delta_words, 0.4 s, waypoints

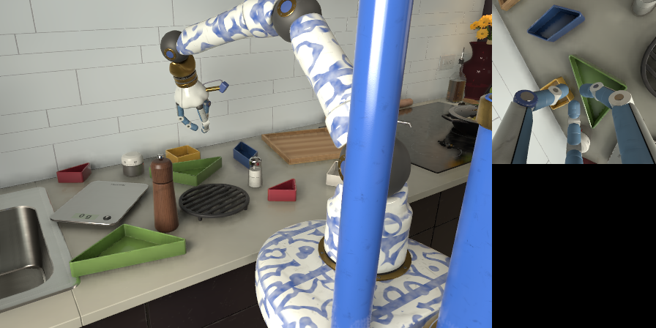R -130 345 1132, 16 91 39, -47 42 -78, 18, tips 0 -17 147, 15 9 146, -15 9 146. Base. Camera 500, 0 38 92, 100 1 0

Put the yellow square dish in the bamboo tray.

R left 94 down 62 away 78 tipnear 2 cw 13 tipleft 25 open 1t500500499i500500500m500500500
